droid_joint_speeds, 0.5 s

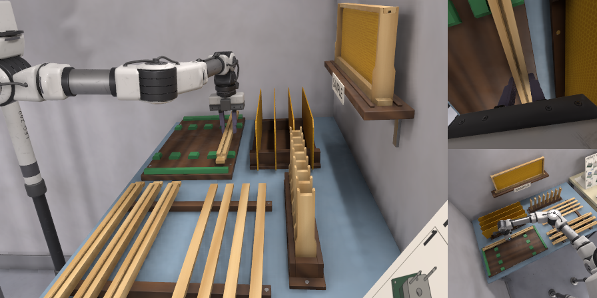R joints 1 85 -91 78 85 -88 -12, 713 375 56, 0 0 -100, 100 -1 0, 26. Torso joints 644. Base. Camera 872 -815 458, -14 92 -36, 99 12 -7

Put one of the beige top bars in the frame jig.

[0.02, -0.02, -0.01, 0.04, -0.02, 0.01, 0.03, 0.99, 0.000, 0.000, 0.000, 0.000]
